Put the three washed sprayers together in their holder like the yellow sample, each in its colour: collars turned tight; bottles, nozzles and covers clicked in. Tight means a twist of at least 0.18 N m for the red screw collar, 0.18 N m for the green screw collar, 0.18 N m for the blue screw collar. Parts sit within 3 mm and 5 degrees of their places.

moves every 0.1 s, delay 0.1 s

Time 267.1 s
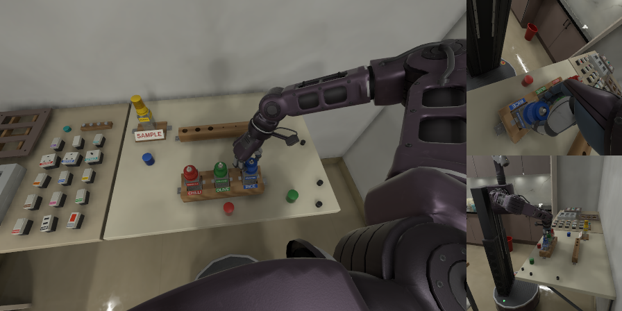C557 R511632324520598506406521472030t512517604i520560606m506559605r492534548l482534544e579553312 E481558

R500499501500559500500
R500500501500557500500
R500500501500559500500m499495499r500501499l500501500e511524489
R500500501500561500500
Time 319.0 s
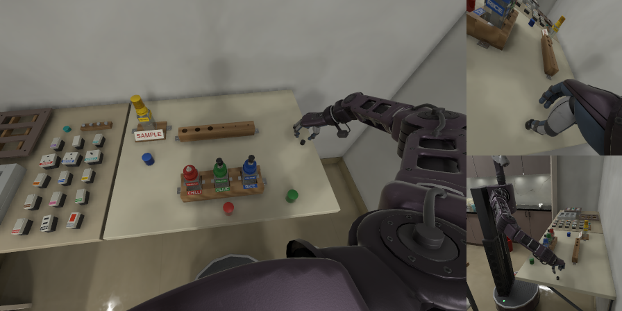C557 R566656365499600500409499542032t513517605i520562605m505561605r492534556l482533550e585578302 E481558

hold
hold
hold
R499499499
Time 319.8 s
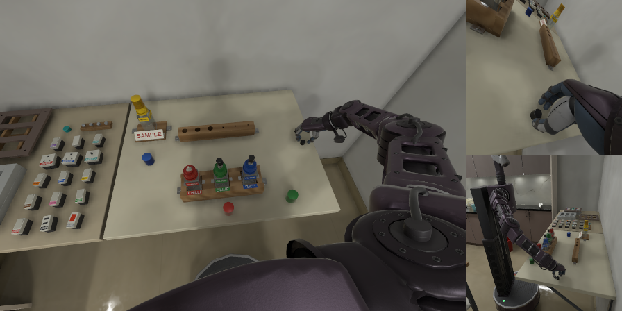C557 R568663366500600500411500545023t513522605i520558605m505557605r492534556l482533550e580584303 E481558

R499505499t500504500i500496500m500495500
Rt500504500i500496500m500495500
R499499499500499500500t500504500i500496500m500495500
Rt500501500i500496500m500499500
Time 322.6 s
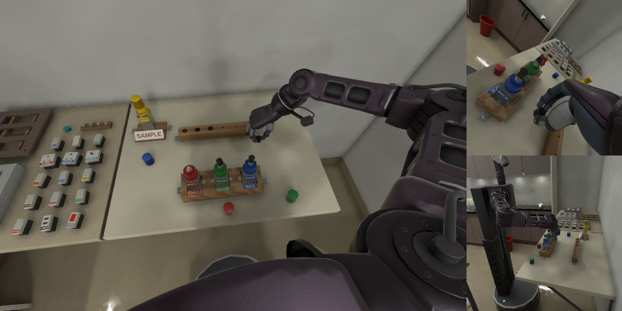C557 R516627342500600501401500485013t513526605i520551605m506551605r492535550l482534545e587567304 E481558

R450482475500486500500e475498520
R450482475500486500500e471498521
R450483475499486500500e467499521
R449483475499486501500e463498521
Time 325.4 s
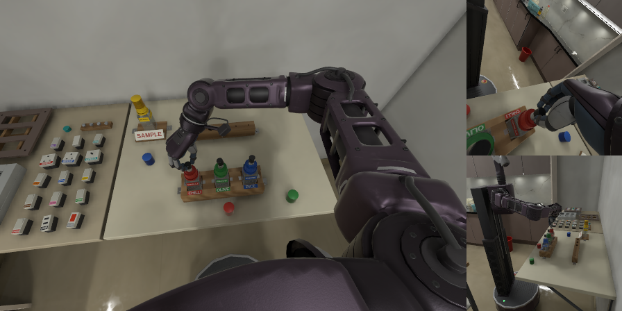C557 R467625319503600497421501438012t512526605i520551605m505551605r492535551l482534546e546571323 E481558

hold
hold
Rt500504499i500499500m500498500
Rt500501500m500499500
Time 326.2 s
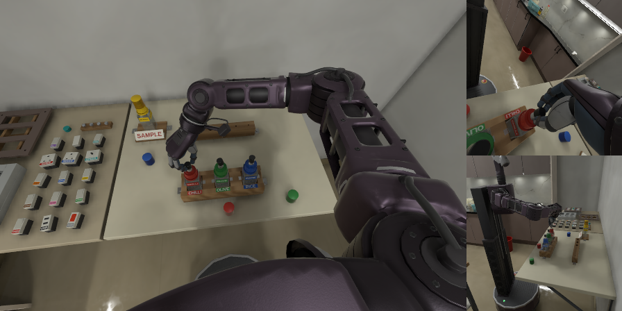C557 R467625319503600497421501438016t512524605i520553605m505553605r492535551l482534546e546571323 E481558

Rt500498500i500501500m500502500r500500502l500500501
Rr500499503
Rt501500500l500500501
Rr500499502l500500501
Rr500500502l500500501
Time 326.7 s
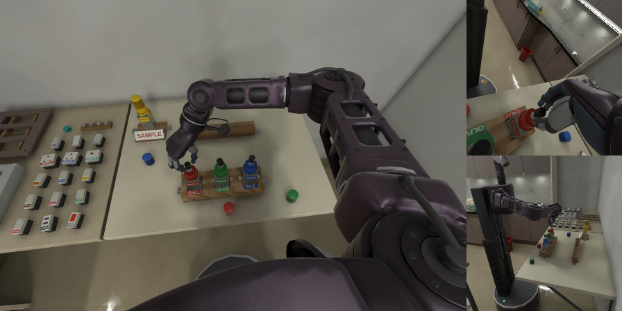C557 R467625319503600497421501438020t513523605i520555605m505556606r492534554l482534547e546571323 E481558

Rm501500500l501499503
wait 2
R499498499t500493500i500508501m500507500
R500495499
R500492499i500506500
R500488499
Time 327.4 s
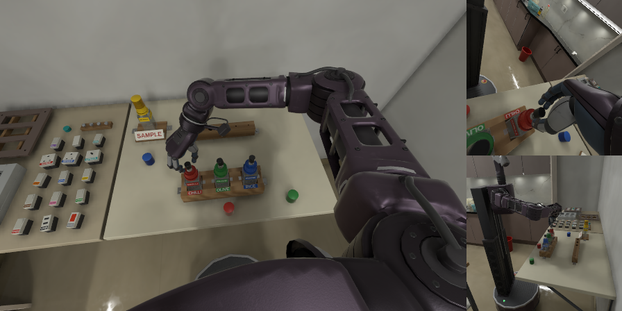C557 R467624319503600497421501438030t513518605i520561606m506560606r492534555l482533550e546571323 E481558

R499484499
R499482498
R499487498
hold
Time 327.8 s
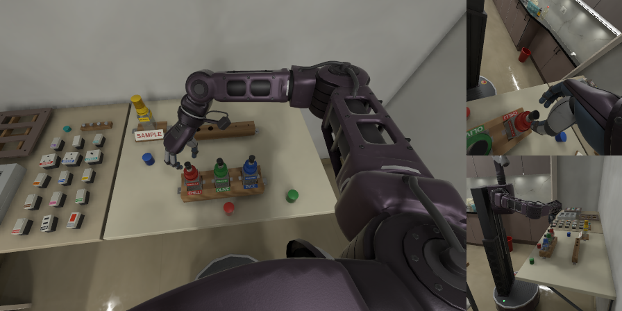C557 R467618319503600497421501438034t513516605i520562605m505563606r492534555l482533550e547568324 E481558

hold
hold
Ri500501500
Rt513506500i501509500m500504501r500500501
Rt534522494i502527497m500522502r500498512l500499504
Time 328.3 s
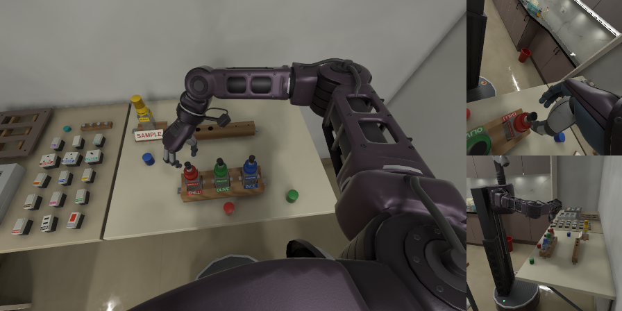C557 R467617319503600497421501438034t513516605i520563605m505563606r492534555l482533550e547568324 E481558

Rt543540481i502546486m499541497r497519539l497506524
Rt531553467i501544481m498554485r493562541l489533537
Rt500555462i501531480m498541483r494588512l482564520
Rt489537473m499525483l484561501
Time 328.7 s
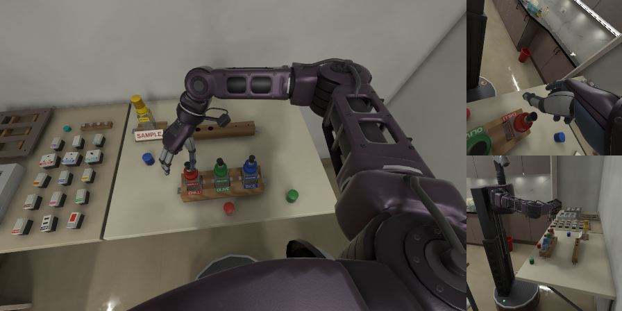C557 R467617319503600497421501438041t558551589i522606595m505602604r489550594l480538575e547568324 E481558

Rt488516489i500505494l495540485
Rt494504498i500503497m500505495r500509492l500512492
R499498499500502501500t497501500m500503497r500503497l501506494
R498490500498511504500i500501499
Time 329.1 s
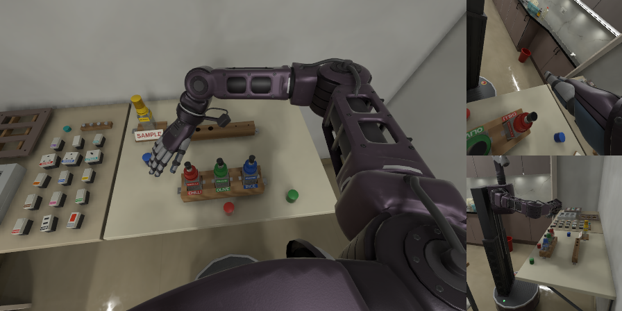C557 R467617319503600497421500438026t548586563i523620582m504628587r485621583l466600575e547568324 E481558

R496483501496521507500i500501499m500501498
R491489504496528509500
R484501505497530510500i500500499e515502496
R482512506498531511500i500500499m500501498
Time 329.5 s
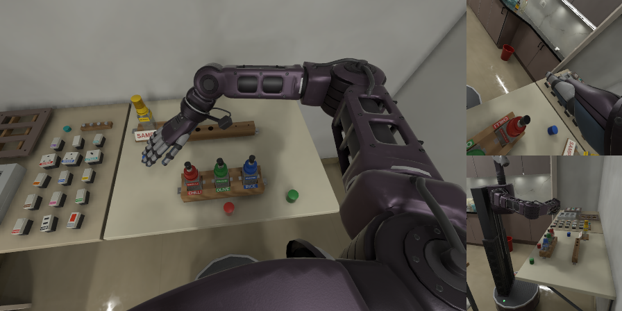C557 R464613320492599494407490464025t546587563i523622580m504628587r485622582l466603571e554568322 E481558

R483518505499531511500i500499500
R487521503500530511500
R489522501501529512500i500500501
R491524500503530512500
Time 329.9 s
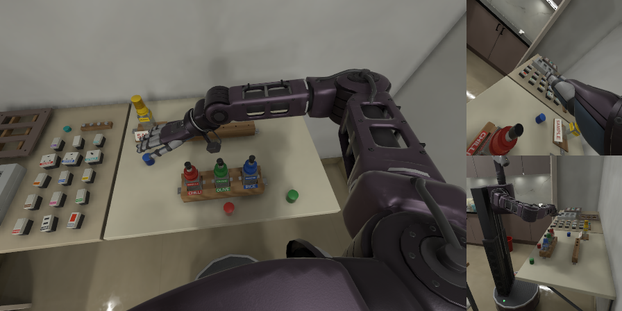C557 R458620323475597499403475505024t546587563i523620581m504627589r485622582l466603571e558576319 E481558

R492525500504531511500
R494526500506532510500
R496526499506530510500i500501499
R498527498506525508500
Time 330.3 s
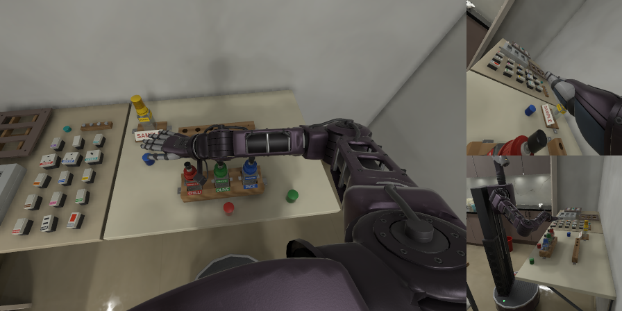C557 R455629324465593514415462537024t546587563i523621581m504627589r485622582l466603571e557596309 E481558

R500525499505517504500
R500517499503510501500
hold
R499502499
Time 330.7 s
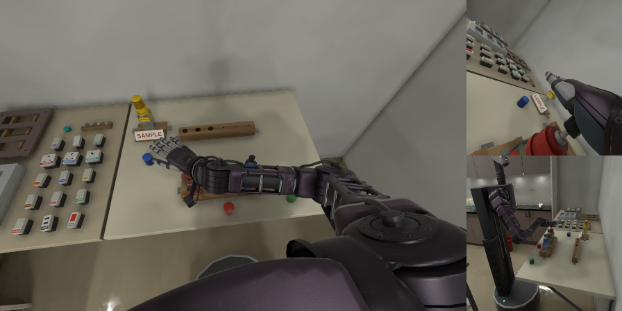C557 R455637324464588529431453555025t546587563i523622580m504627589r485622582l466603571e555612296 E481558

hold
hold
R499504500
R500508501
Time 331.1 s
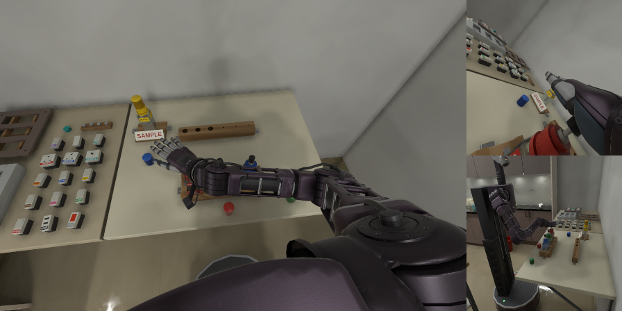C557 R455638324464588530431453556025t546587563i523622580m504627589r485622582l466603571e554613295 E481558

R500508501
R500506500
R499506499
R499508499
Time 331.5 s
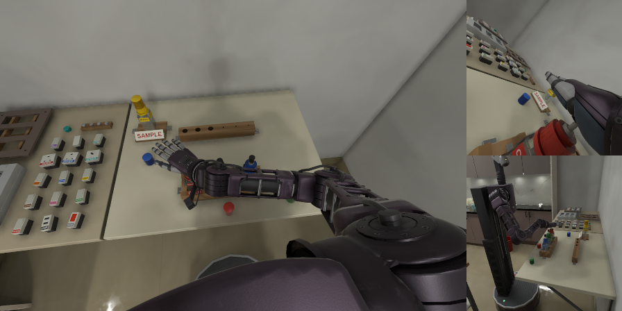C557 R455641324464588530431453556025t546587563i523622580m504627589r485622582l466603571e555614294 E481558

R499509499
R499511500
R499513500500500501500
R499514500
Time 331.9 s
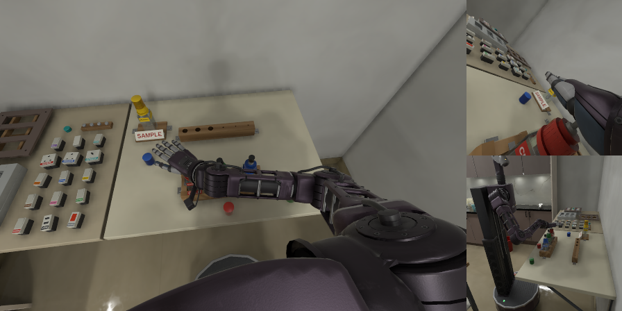C557 R455642325465589530431454556025t546587563i523622580m504627588r485622582l466603571e554614294 E481558

hold
hold
R499509500
hold
hold
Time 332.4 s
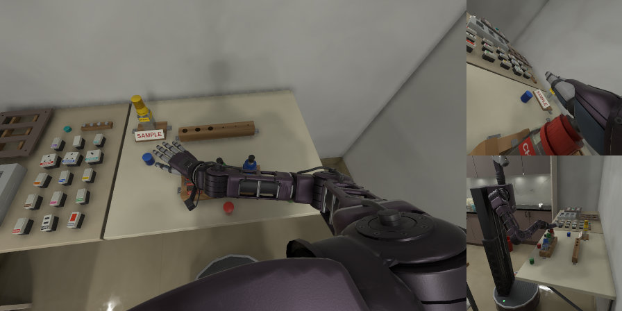C557 R455643325465589529430454555025t546587563i523622580m504627588r485622582l466603571e554614294 E481558

R501494501501503502500
R506481502501506502500
R523476507501512502500e516498495
R542481511501516501500e528496491
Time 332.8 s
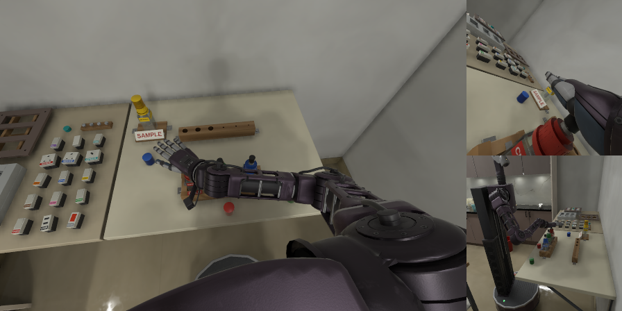C557 R457639325466589531434454559025t546587563i523622580m504627588r485622582l466603571e555614293 E481558

R551487513501518501500e533495487
R549493512501518501500e531495486
R535504509501514500500
R519514505500509500500
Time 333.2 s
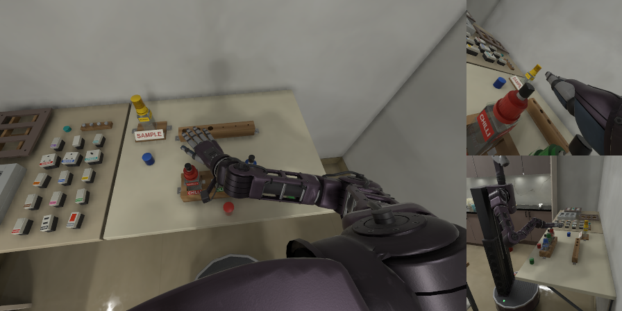C557 R477635330474588540452453574025t546587563i523622580m504627588r485622582l466603571e568612288 E481558

R506513502
hold
hold
hold
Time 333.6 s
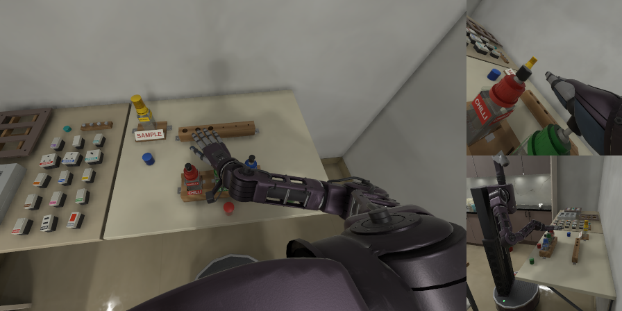C557 R480638331475588540454453575025t546587563i523622580m504627588r485622582l466603571e569613285 E481558

hold
hold
R499500500
Rm500502497
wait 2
R498502499
R498504499m500502497
R498504499
R499503499
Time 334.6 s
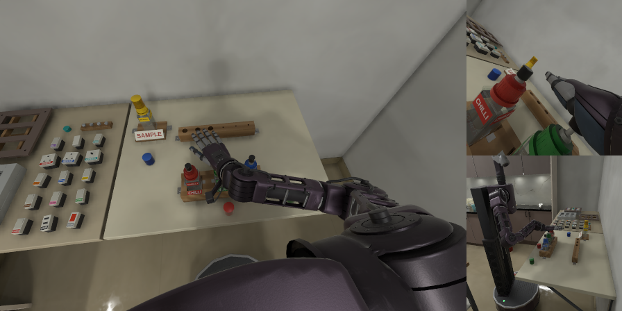C557 R479639331475588540454453575025t546587563i523622580m504627589r485622582l466603571e568614285 E481558

R500502499
R500502499
R501502500
R500502499
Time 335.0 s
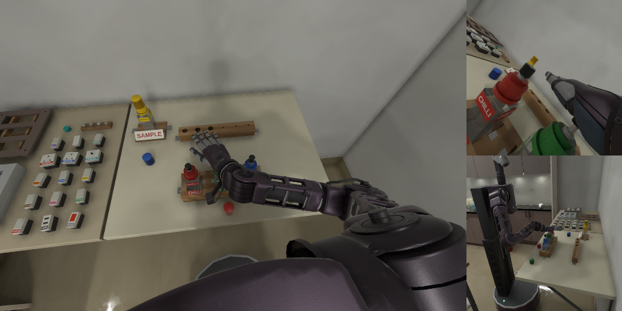C557 R479640331475588540454453575025t546587563i523622580m504627589r485622582l466603571e568614285 E481558

hold
R499501499
hold
hold
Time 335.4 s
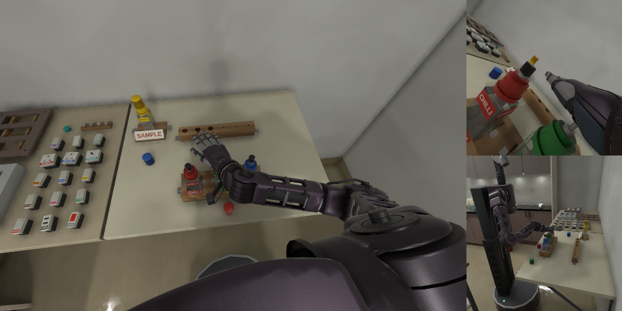C557 R480640331475588540454453575025t546587563i523622580m504627589r485622582l466603571e569614285 E481558

R499502500
R499503500
R499504500
R499506500
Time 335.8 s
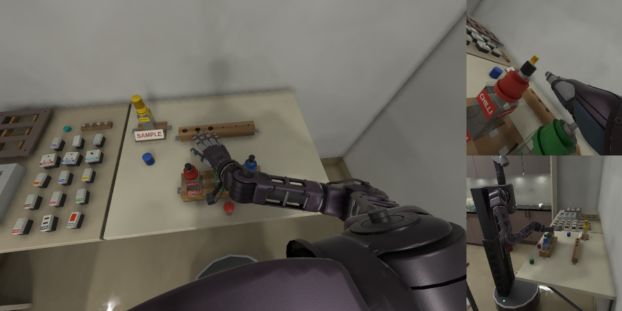C557 R480640331475588540454453575025t546587563i523622580m504627589r485622582l466603571e569614285 E481558

R499509500
R499511500
R499513500
R499514500
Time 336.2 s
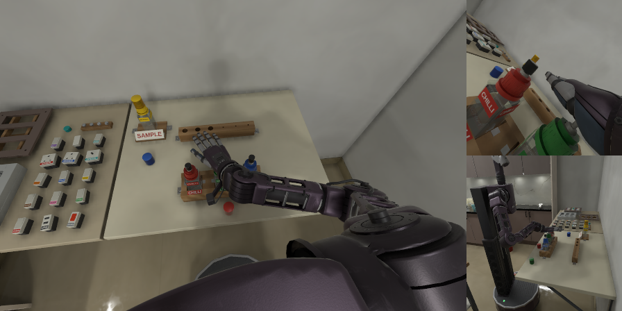C557 R480641331476589540454453575025t546587563i523622580m504627589r485622582l466603571e568614285 E481558

hold
hold
hold
R499513501
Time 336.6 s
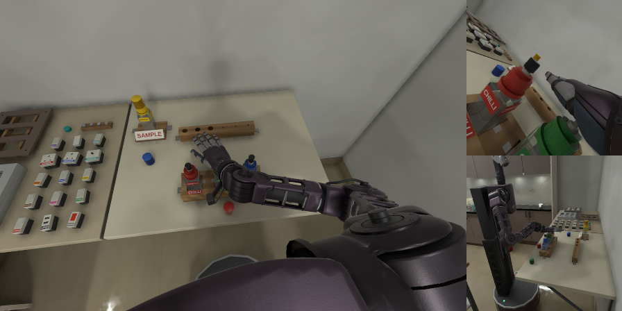C557 R480642331477589539453455576025t546587563i523622580m504627589r485622582l466603571e568614285 E481558

R499514501
R498512502
R499512501
hold
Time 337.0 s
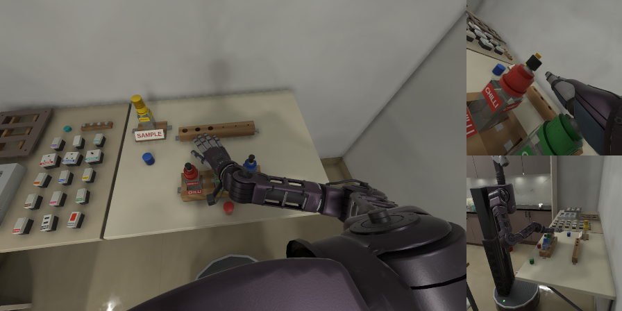C557 R480643331477589539453455576025t546587563i523622580m504627588r485622582l466603571e568614285 E481558

hold
R499496501502501502500
R502481502502502502500
R517473505503504503500e517488502
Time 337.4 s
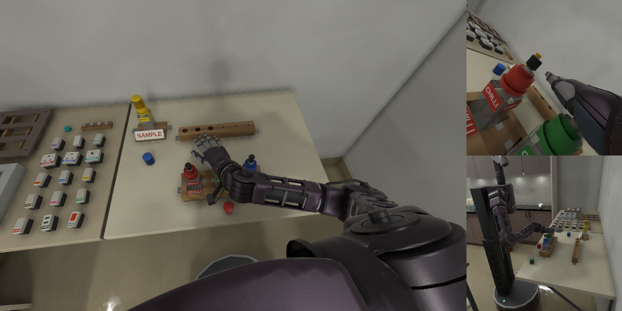C557 R480643331478590538452456576025t546587563i523622580m504627588r485622582l466603571e568614285 E481558

R536474505503505502500e533478499
R549483505502505501500e543471493
R550493505501505500500e542470489
R535507504500504500500
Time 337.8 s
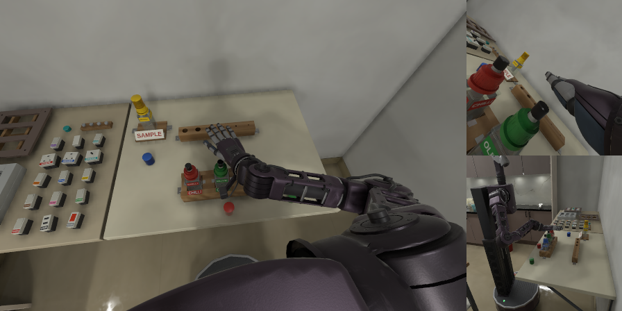C557 R493633333478588542458453578025t546587563i523622580m504627588r485622582l466603571e579606284 E481558

R519516502
R507514501
hold
hold
